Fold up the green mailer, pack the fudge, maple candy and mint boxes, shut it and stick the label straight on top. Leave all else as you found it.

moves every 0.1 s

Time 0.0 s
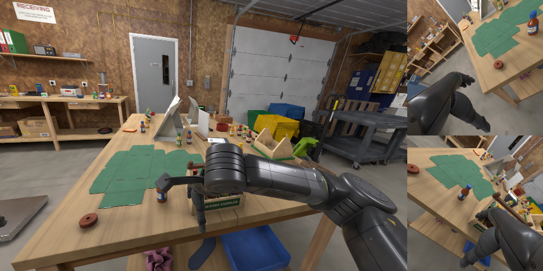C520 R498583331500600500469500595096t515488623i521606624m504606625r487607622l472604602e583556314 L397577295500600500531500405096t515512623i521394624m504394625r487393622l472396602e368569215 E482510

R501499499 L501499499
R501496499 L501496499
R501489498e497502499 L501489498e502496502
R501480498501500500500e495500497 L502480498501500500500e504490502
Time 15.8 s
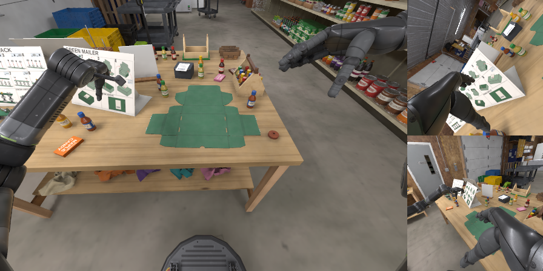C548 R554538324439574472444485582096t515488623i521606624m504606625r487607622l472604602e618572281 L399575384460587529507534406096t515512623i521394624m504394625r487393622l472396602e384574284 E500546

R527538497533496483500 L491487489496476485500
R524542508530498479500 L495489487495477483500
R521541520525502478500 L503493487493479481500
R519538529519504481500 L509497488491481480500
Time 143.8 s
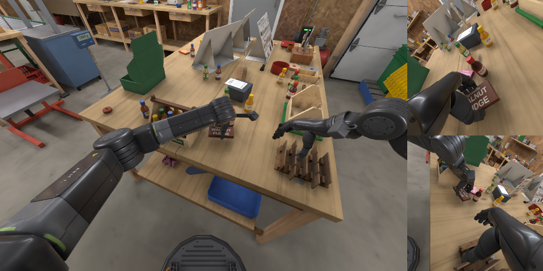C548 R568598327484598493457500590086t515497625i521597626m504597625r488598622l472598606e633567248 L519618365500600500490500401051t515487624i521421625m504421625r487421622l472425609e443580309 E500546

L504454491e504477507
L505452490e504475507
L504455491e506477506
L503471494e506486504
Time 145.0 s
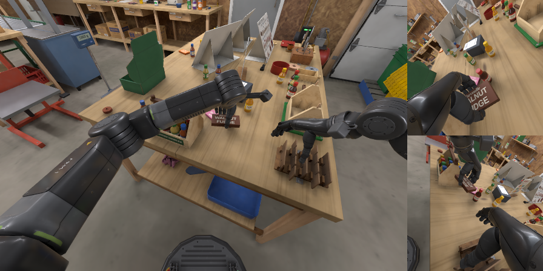C548 R568598327484598493457500590096t515482620i521612619m504608622r488605620l472601604e633567248 L521600361500600500489500401051t515487624i521421625m504421625r487421622l472425609e445569312 E500546

Rt499477485i500518488m500523487r500523489l498521484
Ri500514490m500515491r500521487l498520482
Rt500495494m500510494
Rr500507494
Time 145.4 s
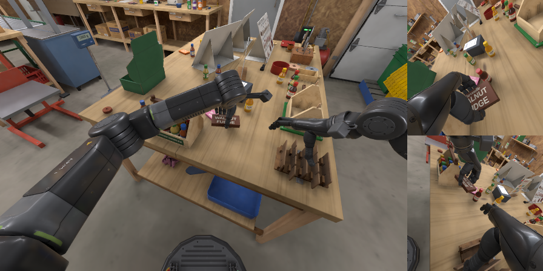C548 R568598327484598493457500590096t515464607i521630607m504629610r487629606l470623586e633567248 L521600361500600500489500401051t515487624i521421625m504421625r487421622l472425609e445570312 E500546

Ri500501499m500503498l499503496
R499498503t500505505i500494506m500493506r500493506l502494507 L492496490
R500496512t500511509i500488510m500487510r500488510l502489511 L481492475500502499500
R500494519500499499500t500511509i500487510m500487510r500488509l501488511 L471489462500504498500
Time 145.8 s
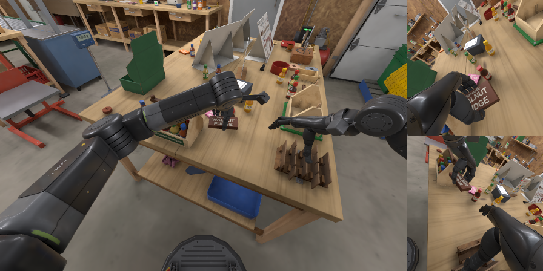C548 R568598330484598493457500590096t515471613i521622614m504621616r487622612l472614595e632568250 L517598356501600500488500401051t515487625i521421625m504421625r487421622l472425609e441570312 E500546

R500493521t500509506i500485509m500487508r500488508l500495505 L467488457499505498500
R500494521501499499500t500506503i500493504m500495503r500490507l500495503 L467488457499504498500e462504494
R501494521t500504502i500495503m500495503r500496503 L467488458499504498500
R502494520501500499500t500504502i500497502m500496502r500497502 L464489462498505498500
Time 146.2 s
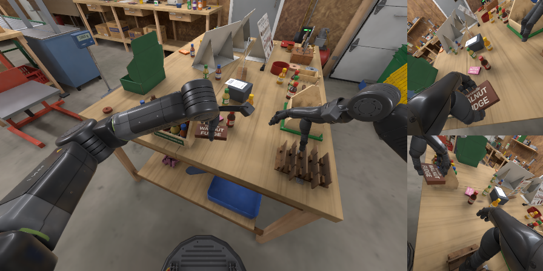C548 R569596339485599493456500590096t515479618i521612621m504612622r488612619l472607600e629574259 L505594339504600500482500402051t515487625i521421625m504421625r487421622l472425609e426573309 E500546

R502494521t500505503r500498501 L457491468498505498500
R501494521501499499500t500503502m500499501 L451494478498505498500
R500494521t500510503i500491503m500495501 L447497485499505498500
R493495526501499498500t500499500i500499500m500500501 L450498490499505498500
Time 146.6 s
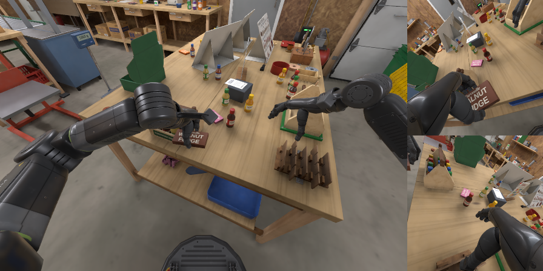C548 R570594348486599493455499589096t515487621i521605624m504607624r488610620l472607600e625577267 L487592331507600498475500403051t514487625i521421625m504421625r487421622l472425609e407575302 E500546

R481496536501499498500t500504501i500499500m500499500 L459498493499504498500
R471498545501498498500t500497500i500504499m500502500 L466498495499503498500t501481498i500510499m500505500e464496476
R467499548502498498500t500499500 L468499496499503499500
R467499547502498497500 L469499495499503499500
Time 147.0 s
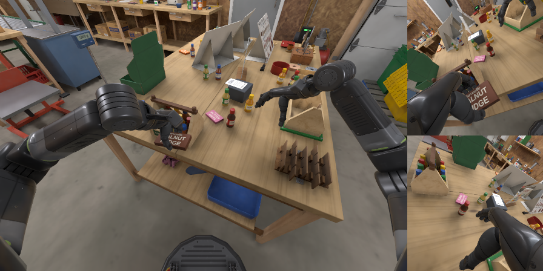C548 R560594365488599494453500588096t515485621i521608623m504609624r488610620l472607600e613579283 L473592329509600497471499404051t515487625i521421626m504421625r487421622l472425609e392575291 E500546

R466498547502498497500 L469498494499503499500
R466498546502498497500 L469497494499502498500
R464499545503498497500 L468498494499502499500
R460500540503498497500 L469499495500503499500
